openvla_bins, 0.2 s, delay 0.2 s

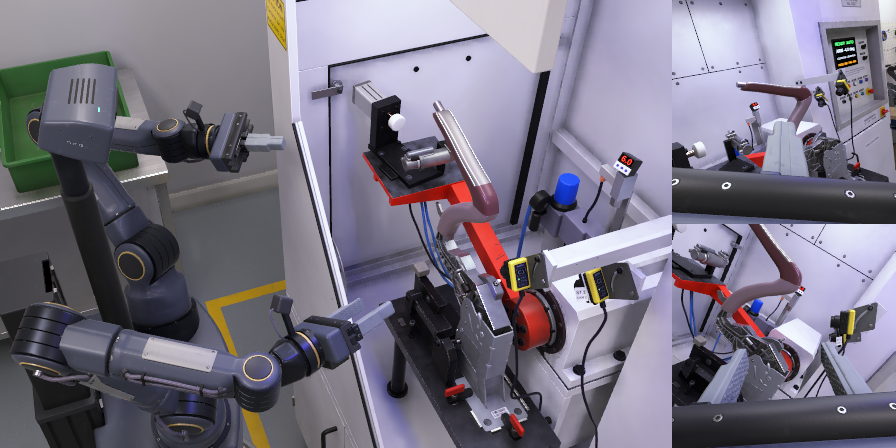R 56 135 1176, 76 -42 50, 54 -2 -84, 71. L -109 -152 1382, 95 5 -31, -20 85 -48, 0. Camera 1246, 0 -74 -67

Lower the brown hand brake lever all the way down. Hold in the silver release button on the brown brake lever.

142 102 137 111 135 113 165 162 125 116 132 109 110 0
